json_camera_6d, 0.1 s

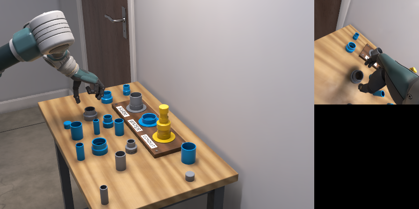R -261 -25 1563, 0 89 46, 88 -22 42, 63, tips 15 8 124, 24 86 126, 6 86 125, -10 41 66, -21 39 60. Base. Camera 796, -1 -88 -47
{"arm": {"position": [-0.261, -0.025, 1.563], "rotation": [-0.474, -0.405, 0.782, 0.881, -0.219, 0.420], "gripper": 0.063, "thumb": [0.015, 0.008, 0.124], "index": [0.024, 0.086, 0.126], "middle": [0.006, 0.086, 0.125], "ring": [-0.010, 0.041, 0.066], "little": [-0.021, 0.039, 0.060]}, "base": [0.000, 0.000, 0.000]}

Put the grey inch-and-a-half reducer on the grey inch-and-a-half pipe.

{"arm": {"position": [-0.260, -0.008, 1.573], "rotation": [-0.474, -0.405, 0.782, 0.880, -0.218, 0.421], "gripper": 0.049, "thumb": [0.015, 0.017, 0.124], "index": [0.024, 0.077, 0.126], "middle": [0.006, 0.077, 0.125], "ring": [-0.010, 0.041, 0.065], "little": [-0.022, 0.039, 0.060]}, "base": [0.000, 0.000, 0.000]}
